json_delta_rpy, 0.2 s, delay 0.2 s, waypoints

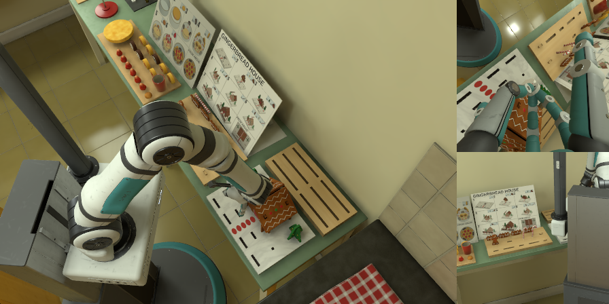R 364 258 182, -31 44 -84, 79 61 3, 4, tips 0 -10 146, 100 -33 140, 6 8 147, -6 7 147, -94 -30 143. Base. Camera 463 -302 1370, -9 50 -86, 99 9 -6

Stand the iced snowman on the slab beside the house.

{"arm": {"position": {"x": 54.0, "y": -91.4, "z": -28.3}, "rotation": {"roll": -1.5, "pitch": 0.9, "yaw": 0.5}, "grip": 0.00, "thumb": {"thumb_x": 0.0, "thumb_y": 11.4, "thumb_z": -6.7}, "index": {"index_x": 0.2, "index_y": -0.2, "index_z": 0.2}, "middle": {"middle_x": -6.8, "middle_y": -8.3, "middle_z": -6.2}, "ring": {"ring_x": 7.3, "ring_y": -9.7, "ring_z": -6.7}, "little": {"little_x": 0.3, "little_y": 0.1, "little_z": 0.2}}, "base": {"forward": 0.5, "left": -0.1, "turn_left": 0.0}}
